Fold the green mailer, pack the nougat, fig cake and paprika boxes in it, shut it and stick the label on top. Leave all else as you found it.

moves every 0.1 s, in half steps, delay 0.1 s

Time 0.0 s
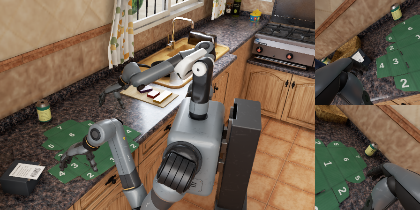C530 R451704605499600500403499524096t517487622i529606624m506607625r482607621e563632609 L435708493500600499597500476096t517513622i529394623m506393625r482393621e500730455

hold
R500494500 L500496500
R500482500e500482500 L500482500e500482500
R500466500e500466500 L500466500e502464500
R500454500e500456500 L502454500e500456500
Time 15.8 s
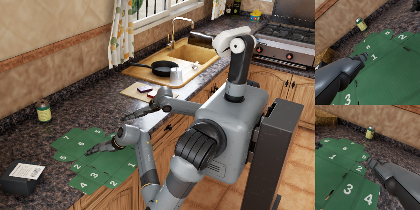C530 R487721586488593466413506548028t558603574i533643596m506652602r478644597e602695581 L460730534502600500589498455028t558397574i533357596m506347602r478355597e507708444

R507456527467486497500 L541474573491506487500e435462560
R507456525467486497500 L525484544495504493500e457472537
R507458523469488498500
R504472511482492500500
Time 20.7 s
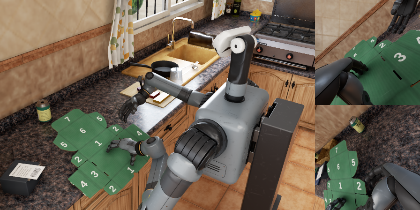C530 R469718599483523404425560528055t517513624i527582625m506588625r484587621e570688585 L470736545455586525575552459096t517512622i529394623m506391624r482393621e505707433

Rt500494500i500504500m500499500 Lm500504501
Lt501501500
Lm500506501
hold
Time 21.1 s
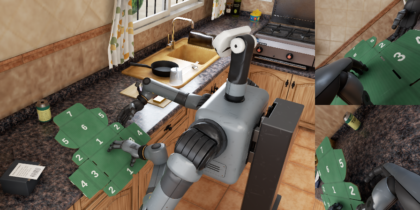C530 R468721598482522404425560528061t517509624i527585625m506586625r484587621e569688584 L471736545453584526574554459096t517512622i529394623m506390624r482393621e505707433

Lt501502499
R496502503 Lm500506501
hold
L496508501t501502500m500506502
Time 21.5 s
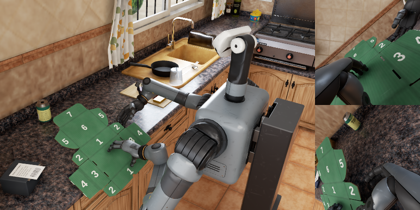C530 R468721598482522404425560528062t517508624i527586625m506587624r484587621e569688584 L471736545453584526574554459096t517512622i529394623m506393624r482393621e505707433

hold
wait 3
Lt501502499
hold
R486500482 Lt501501499
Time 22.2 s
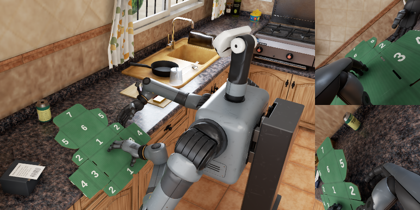C530 R468721598482522404425560528062t517508624i527586625m506587624r484587621e569688584 L470736545453584526574554459096t517513621i529394623m506393625r482393621e505707433

R470500453 Lt502500500
R458500433 Lt502499500m500504500
R458500431 Lt502498500
R463500436 Lt502497501
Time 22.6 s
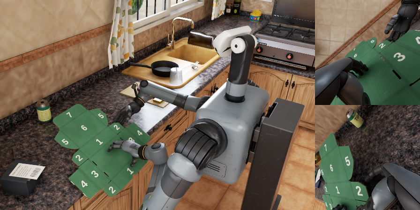C530 R462720588482522404425560528062t517508624i527586625m506587624r484587621e567691580 L471736545453584526574554459096t517513621i529394623m506393625r482393621e505707433

R469500445 Lt502496502
R478502462501496504500 L494506501494498491500t502495502
R491506484502490512500i500499500m500499500r500499500 L491504504488498480500t502494502
R496510499505486513500 L487502507484500471500t502494502
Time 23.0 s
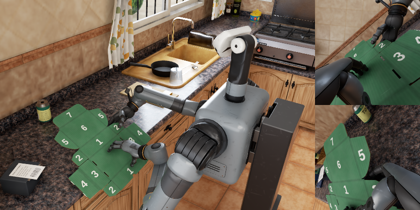C530 R457720577484523404423558526062t517508624i527586625m506587624r484587621e565693577 L470736545456587524576550458096t517511622i529394623m506393624r482393621e505708434

R497510507511484512500 L487502507481500467500t502493502
R495508505513484512500r501494500 L487504507481500467500t502494501
R496506501513484512500 L487506507481500467500t501497500
R498506498513486516500 L489510504481500465500t500501499m500501501e485492536
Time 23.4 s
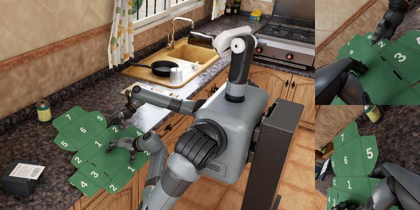C530 R456723578493529404415549521064t517507624i527589624m506586625r484583621e561690578 L469735546476596513584527454095t519506623i529394623m506395624r482393621e504707439

R498506498512488518500 L491510504478500464500t498506499m500500502
R498506498510488520500 L491512504478502464500t498506499m500499502
R498504498510488520500 L491514504480502461500
R499504496511490524500 L495514503483502469500t499502500m500498502
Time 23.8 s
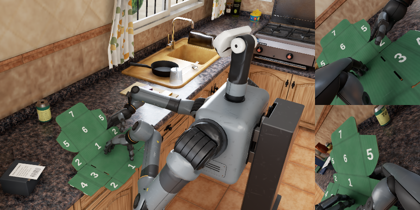C530 R457725578497536407408536517064t517507624i528590624m506586625r484580621e560690577 L468734546498600501588502452096t518511622i529394623m506396624r482393621e501705447

R503504495512490530500
R505506495511490533500 Lm500496501
R505506493509490533500
R505508493509490533500 Lm500496500
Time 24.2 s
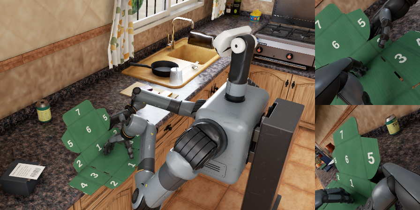C530 R457726577494543410402514513063t517507624i527588624m506586625r484580621e562693576 L468733546505600497588494452096t517513622i529394623m506395625r482393621e501705449

R502510489509490535500 Lm500495500
R502514489509492535500
R502514487507492533500 Lm500494500
R499512484507490533500
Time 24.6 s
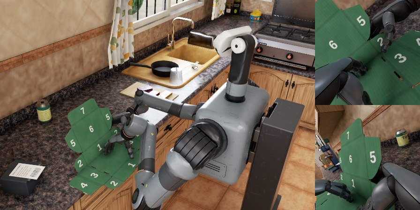C530 R458728575487547413401485506063t517507624i527588624m506586625r484580621e563695573 L468734546505600497588494452096t517513622i529394623m506395625r482393621e501705449

R494508479509488533500 Lm500494500
R489504476511488533500
R486502472513488532500 Lm500493500
R489508478511490524500
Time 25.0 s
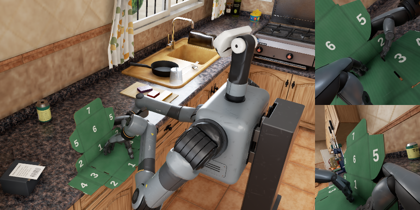C530 R456728572482549415407463498062t517507624i527586624m506586625r484580621e560695570 L468734546505600497588494452096t517513622i529394623m506395625r482393621e501705449

R493516485505494515500 Lm500492500
R496524493
R500530498
R500526500
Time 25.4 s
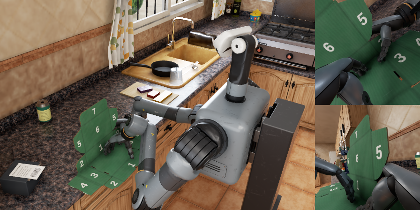C530 R455730569480550416411454494061t519508624i527586624m506586625r484580621e557694569 L468733546505600497588494452096t517513622i529394623m506394625r482393621e501705449

Lm500492499
R498518498502500500500
hold
hold
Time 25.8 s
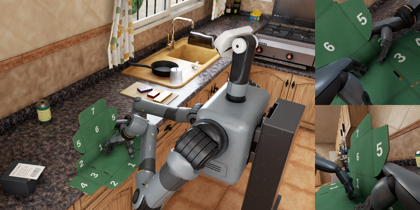C530 R455731569480551416411454493059t522511624i527587624m506586625r484580621e556694570 L468733546505600497588494452096t517513622i529394623m506393625r482393621e501705449

hold
Lm500493499
hold
hold
hold
R500516498
hold
hold
hold
Lm500494499
hold
hold
Lm500494499
hold
hold
hold
hold
Lm500494500
hold
hold
hold
Lm500495500
hold
hold
Lm500495501
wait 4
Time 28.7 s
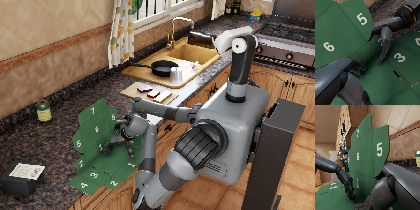C530 R455731569480551416411454493059t522511624i527587624m506586625r484580621e556694570 L468734546505600497588494452096t517513622i529394623m506393625r482393621e501705449

hold
hold
Lm500494499
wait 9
Lm500495500
hold
hold
hold
hold
L498502500
L504488499497502495500
L525484495506500509500
L555486489515498524500m500503500
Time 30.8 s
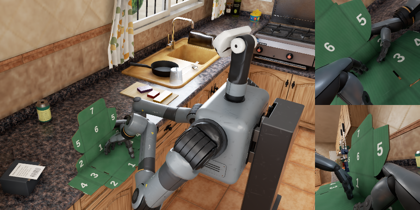C530 R455732570481551416411455493059t525510624i527586625m506586625r484580621e556694570 L470732546503600498588496452096t517513622i529394623m506388625r482393621e502705448

Rt492499500i500497500m500499500r500499500 L572492481517498531500m500505500e527518454
R503512493 L574494481517498533500e523514454
L573502479518498531500e526512456
R499514496500500500500 L573510479518498531500e526510458
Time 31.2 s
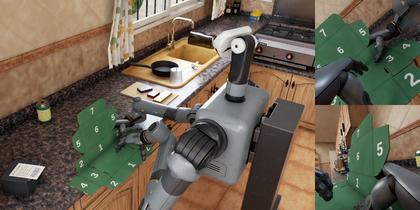C530 R455731569481551416411455493058t523511624i527586624m506585625r484580621e557694569 L485730542479597511586524455096t517513622i529394623m506393625r482393621e508709438

L576518474519500533500
L578528470517500533500
L578534470517500533500
R502514498 L574538471517500533500e519504484
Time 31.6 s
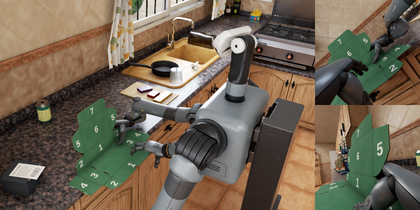C530 R455732569481551416411455493058t523511624i527586624m506585625r484580621e556694570 L501734537455586523577550460096t517513622i529394623m506393625r482393621e514711431

L560552476517500531500e513504495
L544568483516500529500
L523584491515500525500
L504586499513500522500
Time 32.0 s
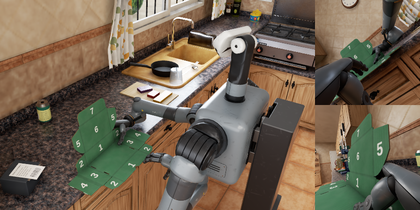C530 R455732569481551416411455493058t523511624i527586624m506585625r484580621e556694570 L511747533437570533562571468096t517513622i529394623m506393625r482393621e517712432

L476558513507500515500
L456524523
L452496524
L463476518496502493500
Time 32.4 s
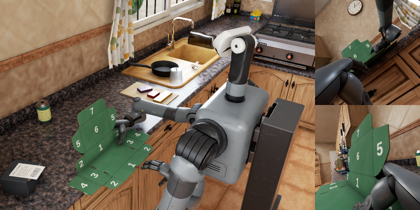C530 R455732569481551416411455493058t524511624i527586624m506585625r484580621e556694570 L504754537432564535557576470096t517513622i529394623m506394625r482393621e516712437

L482456510493502487500e477492486
L493442504490500482500e482494481
L489436506487500476500m500496499
L480436512484500473500m500494499
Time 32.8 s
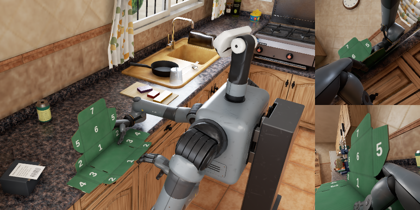C530 R455731569481551416411455493054t525515624i527586624m506585625r484580621e556694570 L502742538443577530568564465096t517513622i529394623m506397626r482393621e513711433

L467440519484500471500m500493498
L456448523484502471500m500493498
L448464527484502471500m500494498
L447478529485500475500m500492498e484496530
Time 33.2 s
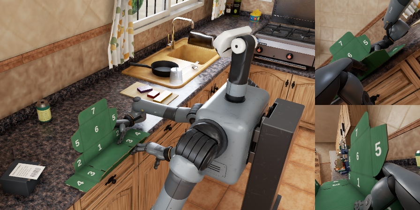C530 R455731569481551416411455493054t524516624i527586624m506585625r484580621e556694570 L495734542459589522579547459096t517513622i529396624m506396625r482393621e512710434

Rt493493500 L454492526488500480500i500500501
L465500519491502485500r500501500
L480498510i500496499
L490490502499500496500t500498501i500498500m500497500r500502500
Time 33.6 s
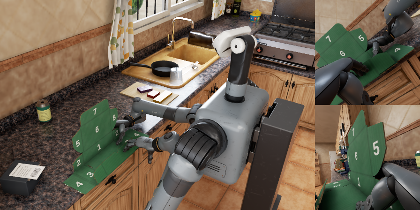C530 R454732569480551416411454493053t521516624i527587624m506585625r484580621e556694569 L489733545469594516583535456096t517513622i529396624m506395624r482394621e510710438

L497474495
L498460482498500498500i500502501m500501500r500502500
L487452454495500495500t500498501i500503501r500502500
L473450426494500491500t500497501m500502500e487492444
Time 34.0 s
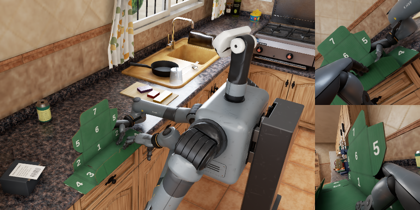C530 R454732569480550416411454493053t521516624i527587624m506585625r484580621e556694569 L488725541471594515584533456096t517511623i529398625m506396625r482396621e509710436

L460452410496500489500t500494501m500499500r500503500e483486426
L455460409498502488500t500487502i500504501m500502500r500505500e490482418
L452476422502504489500t500478503i499510502m500505501e495478415
L450490435504504491500t500498499i500503499m500505500e497472415
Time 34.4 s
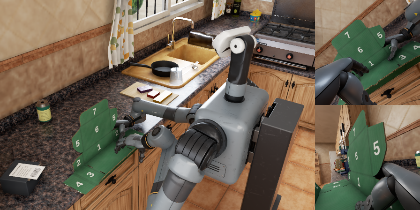C530 R454732569480550416411454493054t521516624i527587624m506585625r484580621e556694569 L478717520480597516585525454075t517494626i528405627m506399625r483401621e507706418

L449496441506504491500m500505500r500504500e500466416
L448498443509504492500t500507498i500498498m500504499e504462420
L446500444509504492500t500502499i500503499m500504499r500504500e505460424
L446500446508504490500t500496500i499505500m500505500r500504500
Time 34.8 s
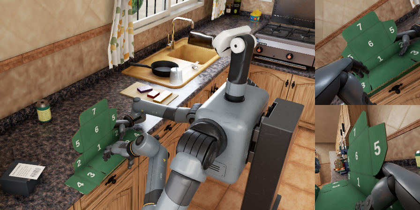C530 R454732569480551416411454493054t521516624i527587624m506585625r484580621e556694569 L468716510487597521585522453079t517500624i528405625m506404624r483405621e508698401

L446498454508504490500i499505500m500506500r500504500
L445500460509504492500t500494501i500504501m500502501r501507500
L442500467509504492500t500484500i499509500m500505500
L440502473508504490500t500496500i500505500m500504500r500503500
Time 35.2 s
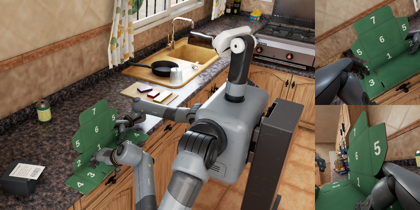C530 R454732569480551416411454493054t521516624i527587624m506585625r484580621e556694569 L457716501494596528585519451066t517493624i527412625m506408625r484411621e508689390

L438502478508504490500t500499500m500505500r500504500
L439502480508504490500t500501500i500503500m500505500r500504500
L438504484508504490500m500505500r500504500
L439508492508504490500i500505500m500505500r500505500
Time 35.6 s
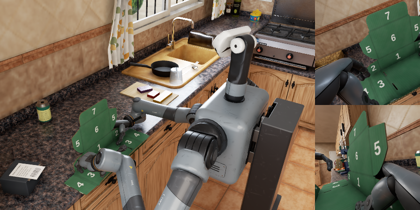C530 R454732569480551416411454493054t521516624i527587624m506585625r484580621e556694569 L444717496503594534585516449057t517490624i527417625m506415625r484416621e503683387

L440514504509504492500t500498500i500504500m500505500r500505500
L442520514511502492500t499497500i500505500m500505500r500505500
L442526526511502492500i500505500m500505500r500505500
L444532538511502494500t500495500i500505500m500505500r500505500
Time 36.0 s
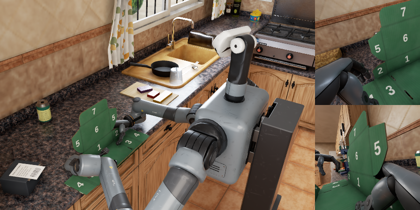C530 R454732569480551416411454493054t521516624i527587624m506585625r484580621e556694569 L431721499510591541584514448049t517487624i526422625m506421625r485421621e496682391

L448534545513502493500i500504500m500505500r500505500
L459536549511502494500t500496500i500505500m500505500r500506500
L490532563509500494500t500496500i500504500m500505500
L520528571505500497500t500495500m500504500
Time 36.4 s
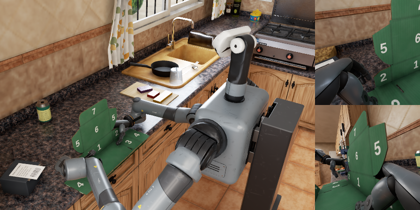C530 R454732569480551416411454493054t522515624i527587624m506585625r484580621e556694569 L423728510515587548584514448038t517482624i526428625m506427625r485428621e490687402

L525518552t500495499i500501500
Lt500493499i500504500m500502500
Lt501487497i499507499m500504499
Lt501485497i499508499m500505499
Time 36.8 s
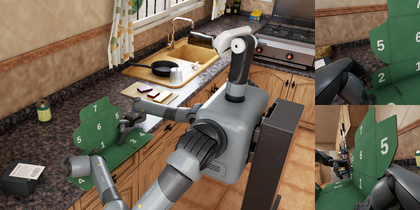C530 R455732569481551416411455493055t523513624i527584624m506585625r484580621e556694570 L425729516515586549585515449022t517472622i525435623m506431624r485429621e491690407

L510506508500502498500t500503501i500496501m500499500
Li501491502
Lt499510502i501487502
Li501489502
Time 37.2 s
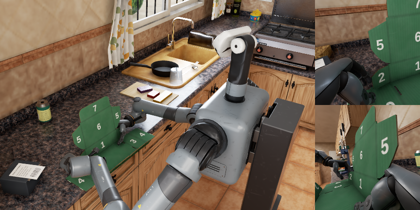C530 R455732570481551416411455493055t523513624i527584624m506585625r484580621e556694570 L425730516515586549585514449028t517476624i525433624m506430624r485429621e491691407

Li501491501
hold
hold
L491500524502506500500e478490515
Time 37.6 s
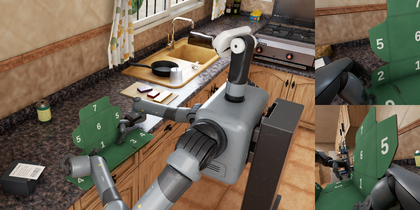C530 R455732570480551416411455494055t523513624i527584624m506585625r484580621e556694570 L425730516515586549585514449032t517477624i526427625m506430624r485429621e491691407

L480502541502510500500
L494504550500516498500i500498501
L522504547500520498500i500500501
Rt493499500i500499500m500498500r500504500 L546504517501512506500i500503500
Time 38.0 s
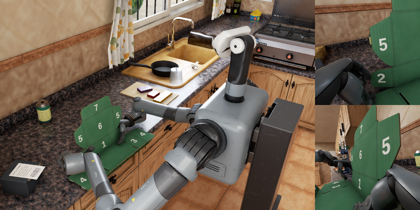C530 R455731569481551416411455493057t524511624i527584624m506585625r484580621e556694570 L424731524521586547580513441034t517477624i526422626m506430624r485429621e484688413

Rt495499500 L555506481501496514500i499505500
R501514496t493499500 L565508471498488519500i499507499
R501514496t492498499 L570510484492486520500i499509499
Rt491498499 L571512506484486520500i499511499
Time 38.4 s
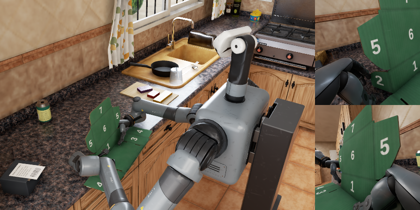C530 R455731569482552417411455492056t524511624i527583624m506583625r484583621e556694570 L437732520504589546582524447034t517477624i526423626m506429624r485429621e499697407

Rt490498499 L567512527479484518500i499511498
R502516502t490499500 L558512545475484515500i499512498
Rt489499500 L544504558474484513500i499509498
Rt488499500 L527498564478486511500i499507499
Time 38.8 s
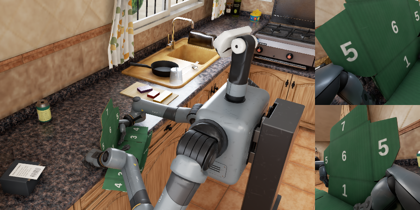C530 R455731569482552416411455492054t522512623i527583624m506583625r484583621e556694570 L447733528489595530585525453027t516476623i525434624m506429624r485429621e509707419

Rt487497500 L512492569479488508500
Rt486496499 L502488563483490506500i500501500
Rt485495499 L505480556489492504500t506501500i500498500
R498504502500500500500t486492499 L500504500500502500500t508499501m500501500r500501500
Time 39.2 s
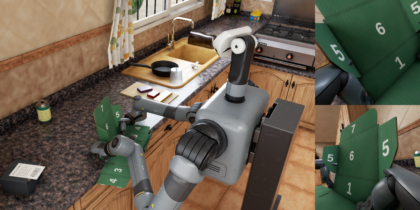C530 R456730572481550416411455493048t516518623i527583624m506583625r484583621e556693571 L446730535484596524587525457030t509479623i525435624m506429624r485429621e507708431

R496506499t488489499 Lt511498501i500497500
Rt490488499 Lt510497501i500497501
R498512492 L498498500494496501500i500497501
Rt492489499 L500498502t505497500
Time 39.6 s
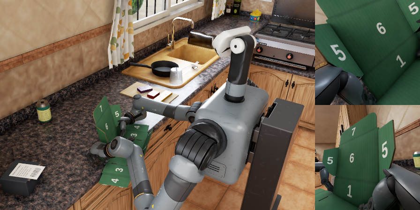C530 R455729573481550415411455493052t512515623i527583624m506583625r484583621e556692571 L446732533485596524586525455030t518478624i525432625m506430624r485430621e508708428

Rt492488499
Rt493487499 Li500499500
Li500498500m500499500r500499500
R501518494t494486499 Lt503498499
R501524494t495486499 L500496500i500499500
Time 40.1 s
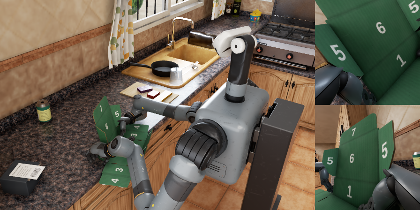C530 R455729573481550415411455494053t513514623i527583624m506583625r484583621e555692571 L446732533485596524586524455031t518477624i526429625m506430624r485429621e507708428

R500528492t495485499 L496494489
R502530491t496484498 L493490477t502498500
Rt495484498 L491488467
Rt495484498 L490490459t499500500
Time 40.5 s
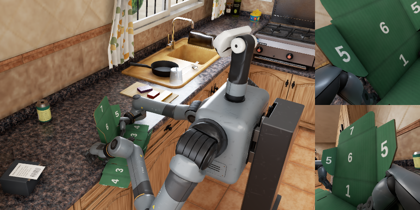C530 R455730573481551416411455492054t517513623i527583624m506583625r484583621e554691572 L445730527485596524586525456029t520475623i526429625m506429624r485429621e508708425

Rt494483498 L490490449t498500500
Rt494482499 L491490443t497501500
Rt493483499 L494490440t497502500e508486447
Rt493483499 L510488447498494498500e516490456
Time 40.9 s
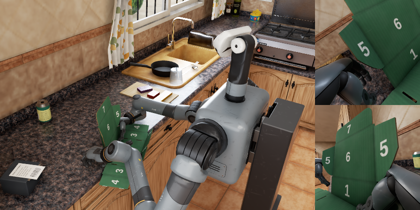C530 R455730573481552417411455492055t517512623i527583624m506583625r484583621e554691571 L444728517485596523586524456030t518476623i526429625m506429624r485429621e510706414

Rt493482498 L548486466493486497500
L583484485489478496500
Rt493483498 L600484502489472494500
Rt493483498 L597486517487470496500
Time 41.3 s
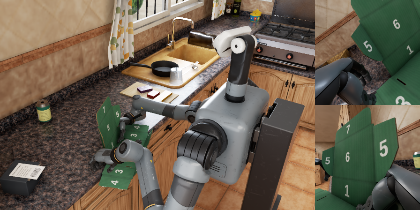C530 R455730573481552416411455492055t518512623i527583624m506583625r484583621e554691571 L460725512484598516593520468031t517477623i526429625m506429624r485429621e519709415

L579494547487468496500
R507522495t493483497 L560502578489466498500e506522623
Rt493484497 L542508600490466500500e497510639
L526514607490468500500e498496641
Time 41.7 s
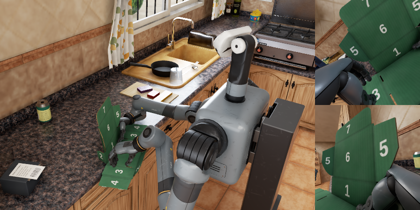C530 R455731573481552417411455492056t518510622i527583624m506583625r484583621e555692571 L474725528482598502598518494031t517477623i526429625m506429624r485429621e522713439

L503526606494472499500e488482625
R505522495t493486498 L489534588498480500500e470474592
Rt493488498 L487524547500490500500e475482546
hold
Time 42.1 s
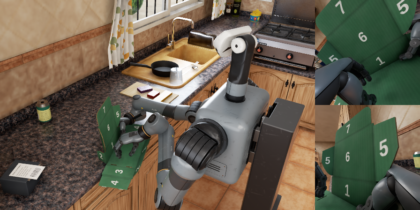C530 R455731573481552417411455492057t518509621i527583624m506583625r484583621e555691571 L473730543482598498598518506031t517477623i526429625m506429624r485429621e518709459

Rt492489498
hold
R505520495t492488499
Rt492490499
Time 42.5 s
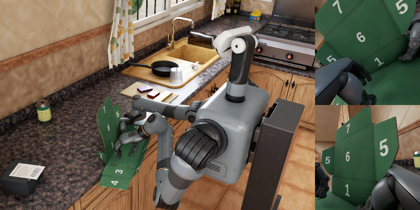C530 R455731572481552417411455492057t518509621i527583624m506583625r484583621e555691571 L473730542482598498598518506031t517477623i526429625m506429624r485429621e518709458

Rt492490499 L494502501
L492504502
Rt492490499
L496502503
